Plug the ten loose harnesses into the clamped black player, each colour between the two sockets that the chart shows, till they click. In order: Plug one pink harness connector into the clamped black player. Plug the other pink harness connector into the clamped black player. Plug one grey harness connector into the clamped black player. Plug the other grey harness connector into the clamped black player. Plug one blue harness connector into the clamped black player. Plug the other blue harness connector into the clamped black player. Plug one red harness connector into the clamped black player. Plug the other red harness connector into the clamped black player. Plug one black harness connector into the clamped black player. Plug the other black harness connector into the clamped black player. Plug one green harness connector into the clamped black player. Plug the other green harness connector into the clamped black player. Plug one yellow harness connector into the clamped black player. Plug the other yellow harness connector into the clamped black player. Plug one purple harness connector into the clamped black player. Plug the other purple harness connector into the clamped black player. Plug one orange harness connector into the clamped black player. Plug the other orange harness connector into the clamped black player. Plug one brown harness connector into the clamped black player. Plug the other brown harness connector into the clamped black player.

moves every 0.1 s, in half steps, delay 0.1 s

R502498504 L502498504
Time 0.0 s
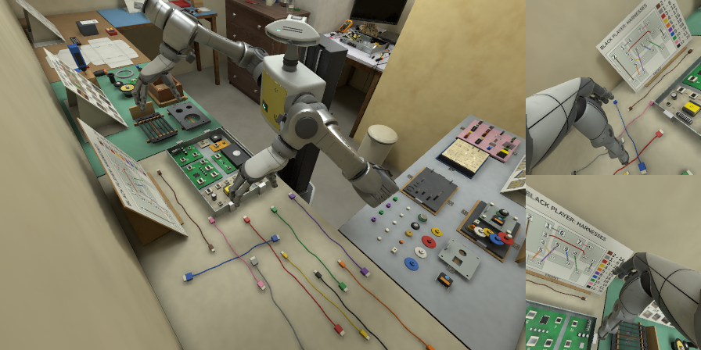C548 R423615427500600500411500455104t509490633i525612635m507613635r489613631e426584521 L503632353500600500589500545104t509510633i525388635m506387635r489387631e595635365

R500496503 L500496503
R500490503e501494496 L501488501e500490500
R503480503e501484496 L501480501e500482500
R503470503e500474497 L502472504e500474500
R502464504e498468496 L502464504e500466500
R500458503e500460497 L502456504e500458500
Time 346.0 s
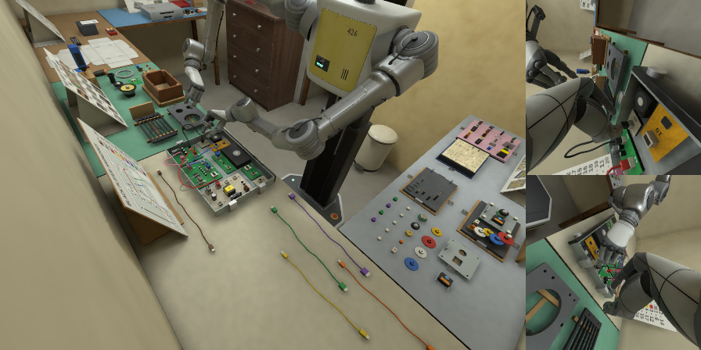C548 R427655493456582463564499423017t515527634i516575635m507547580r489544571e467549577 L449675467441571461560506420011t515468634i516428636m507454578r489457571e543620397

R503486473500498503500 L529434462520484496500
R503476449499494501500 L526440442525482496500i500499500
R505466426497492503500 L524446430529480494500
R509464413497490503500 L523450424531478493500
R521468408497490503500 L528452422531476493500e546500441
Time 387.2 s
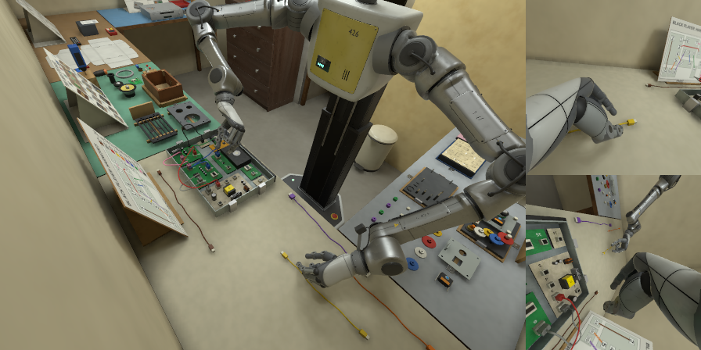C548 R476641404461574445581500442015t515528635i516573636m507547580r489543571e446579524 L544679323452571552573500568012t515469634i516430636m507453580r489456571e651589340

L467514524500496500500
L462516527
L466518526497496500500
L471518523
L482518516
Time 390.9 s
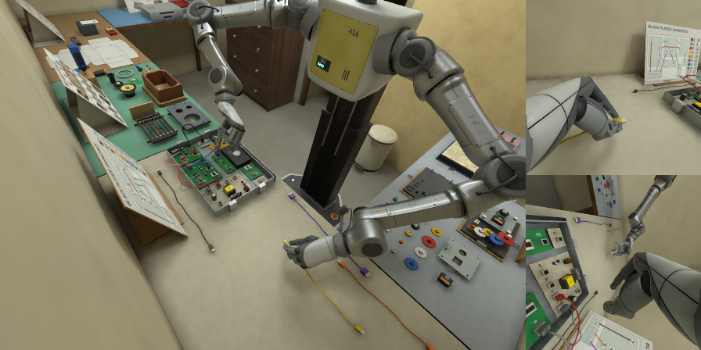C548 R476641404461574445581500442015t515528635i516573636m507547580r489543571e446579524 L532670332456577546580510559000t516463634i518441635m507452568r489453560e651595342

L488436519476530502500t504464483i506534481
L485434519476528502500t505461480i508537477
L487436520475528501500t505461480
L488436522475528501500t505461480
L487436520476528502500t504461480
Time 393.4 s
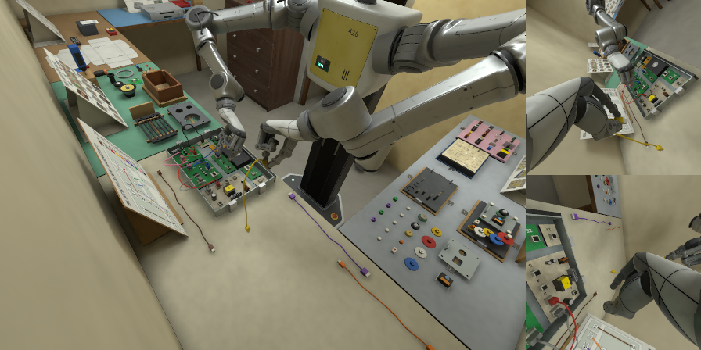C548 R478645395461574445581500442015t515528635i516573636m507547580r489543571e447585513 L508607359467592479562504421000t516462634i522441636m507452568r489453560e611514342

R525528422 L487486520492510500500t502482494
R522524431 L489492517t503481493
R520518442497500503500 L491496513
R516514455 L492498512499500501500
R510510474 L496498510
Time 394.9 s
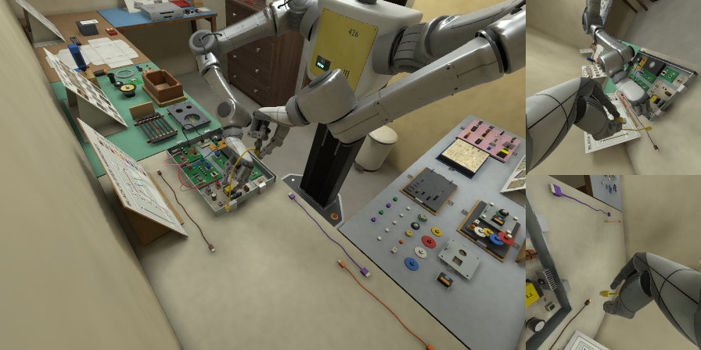C548 R484653374460572444581500442015t515528635i516573636m507547580r489543571e452595495 L504605364465590476557500418000t516462634i521440636m507452568r489453560e607511343

Lt505481494
Lt506481494
Lt506481493
Lt506481493
Lt506481493
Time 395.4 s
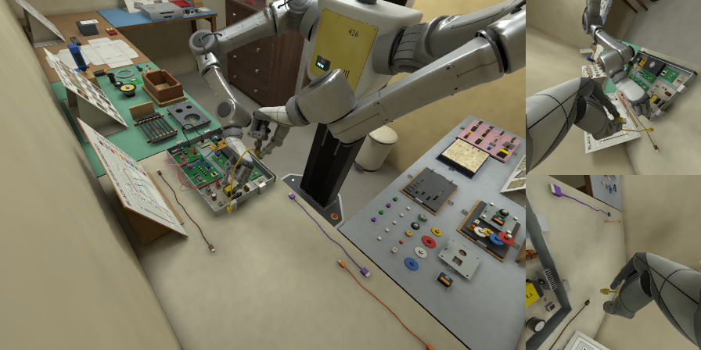C548 R484653374460572444581500442015t515528635i516573636m507547580r489543571e452595495 L504605364465590476557500418000t516462634i521440636m507452568r489453560e607511343

Lt506482493
Lt507482493
Lt507482494
Lt507482494
Lt507482494
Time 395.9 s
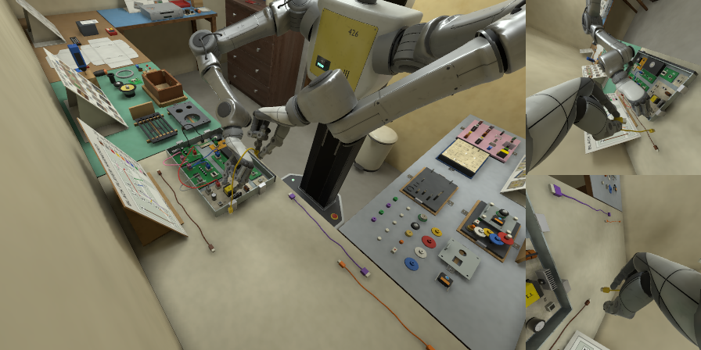C548 R484653374460572444581500442015t515528635i516573636m507547580r489543571e452595495 L504605364465590476557500418000t516462634i521440636m507452568r489453560e607511343

Lt508481494
Lt508481494
Lt508481493
Lt508481493
Lt508481493
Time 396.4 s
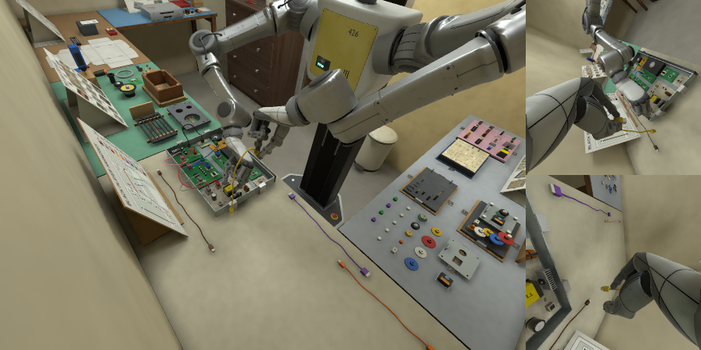C548 R484653374460572444581500442015t515528635i516573636m507547580r489543571e452595495 L504605364465590476557500418000t516462634i521440636m507452568r489453560e607511343

Lt509482493
Lt509482493
Lt509482493
Lt509482493
Lt509482493
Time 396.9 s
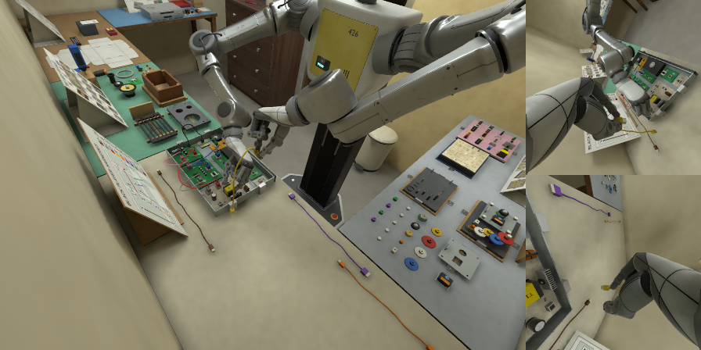C548 R484653374460572444581500442015t515528635i516573636m507547580r489543571e452595495 L504605364465590476557500418000t517462634i521440636m507452568r489453560e607511343

Lt509482494
Lt510482494
Lt510482494
Lt510481494
Lt510481493
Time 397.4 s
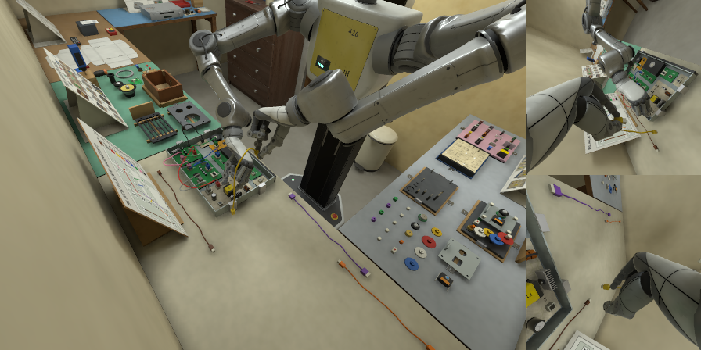C548 R484653374460572444581500442015t515528635i516573636m507547580r489543571e452595495 L504605364465590476557500418000t517462634i521440636m507452568r489453560e607511343

Lt510481493
Lt510482493
Lt510482493i500519491
Lt509482493
Lt510482493i502518492
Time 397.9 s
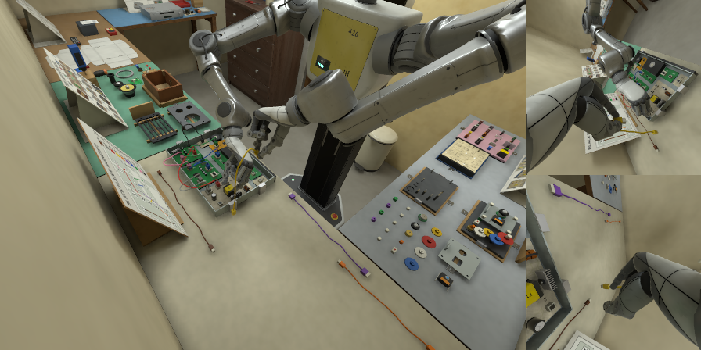C548 R484653374460572444581500442015t515528635i516573636m507547580r489543571e452595495 L504605364465591476557500418000t517462634i517440635m507452568r489453560e607511343

Lt510482494i503517493
Lt510482494i503518493
Lt510482494i502519492
Lt510482494i503518493
Lt509482494
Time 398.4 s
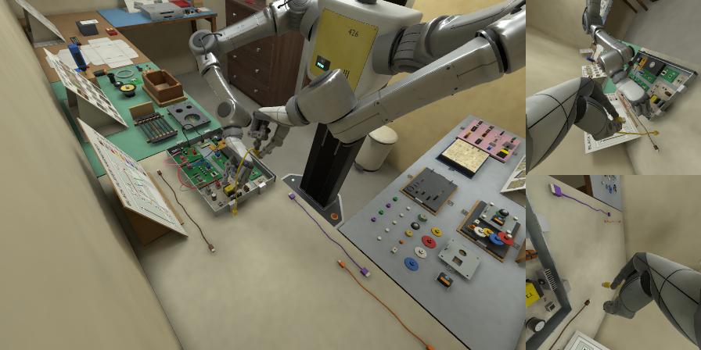C548 R484653374460572444581500442015t515528635i516573636m507547580r489543571e452595495 L504605364465590476557500418000t517462633i518439636m507452568r489453560e607511343

Lt509483494i502519492
Lt509483494
Lt509483494
Lt509483494
Lt509483494
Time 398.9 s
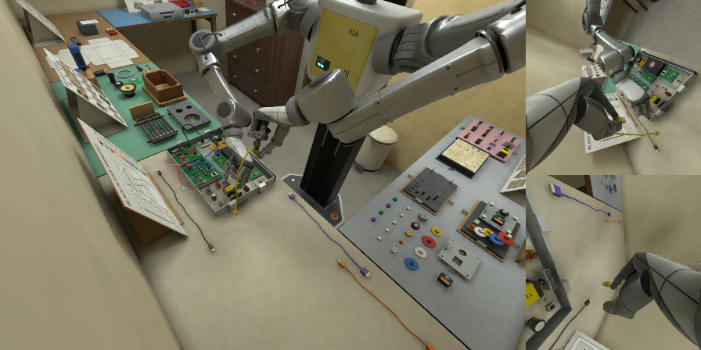C548 R484653374460572444581500442015t515528635i516573636m507547580r489543571e452595495 L504605364465590476557500418000t517461633i517439636m507452568r489453560e607511343

Lt509483494
Lt509483494
Lt509483494
Lt509483494
Lt509483494
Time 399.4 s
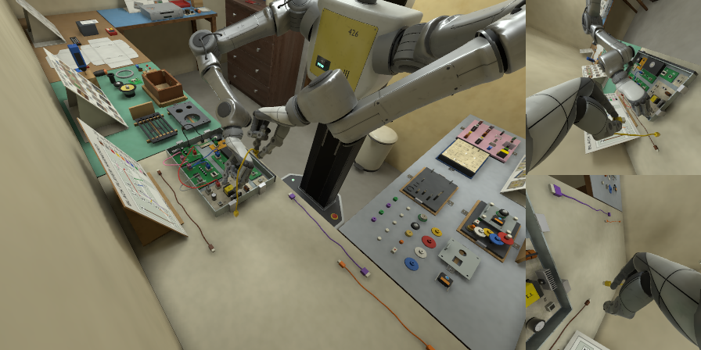C548 R484653374460572444581500442015t515528635i516573636m507547580r489543571e452595495 L504605364465590476557500418000t517461633i517439636m507452568r489453560e607511343

Lt509483494
Lt509483494
Lt509483494
Lt509483494
Lt509483494
Lt508483494
Lt508483494
Lt508483494
Lt508483494
Lt508483494
Lt508483494
Lt508483494
R507500495500502500500 Lt508483494
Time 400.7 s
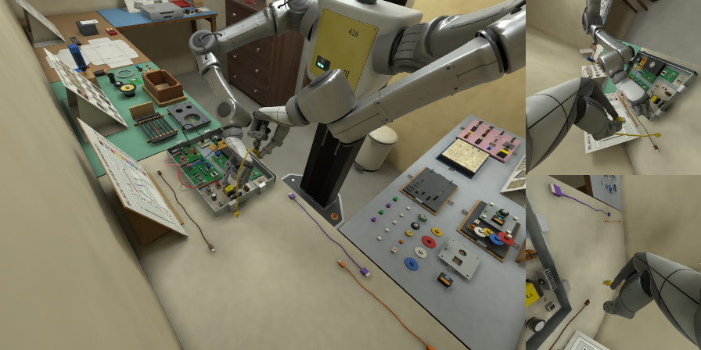C548 R484653374460572444581500442015t515528635i516573636m507547580r489543571e452595495 L504605364465590476557500418000t517461633i517439636m507452568r489453560e607511343

R519506485499508501500 Lt508483494
R533514470497514503500 Lt508483494
R543520458496520504500 L501498501t508483494
R546524453494520503500 Lt508483494
R539524454496518502500e554560449 Lt508483494
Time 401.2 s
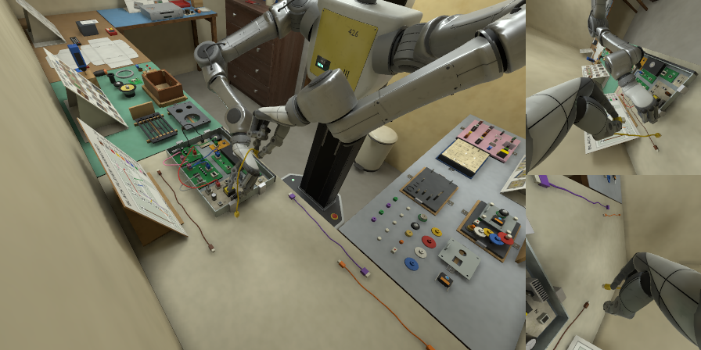C548 R490656368454571447576500435015t515528635i516573636m507547580r489543571e458605489 L504605364465591476557500418000t517461633i517439636m507452568r489453560e607511343

R525522458497514503500e545540454 Lt508483494
R508518464497510503500e534524463 Lt508483494
R496516472 Lt508483494
R486510479 Lt508483494
R484506485 Lt507483494
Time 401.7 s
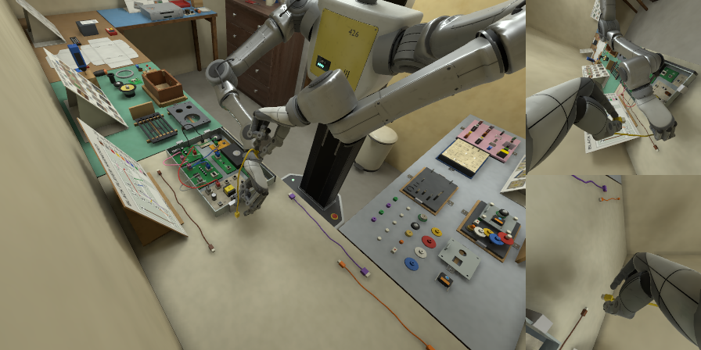C548 R495662357447569451568500427015t515528635i516573636m507547580r489543571e469615479 L504605364465590476557500418000t517461633i517439636m507452568r489453560e607511343

R485502489 Lt507483494
R493500493 Lt507484494
R496500499 Lt507484494
Lt507483494
Lt507483494
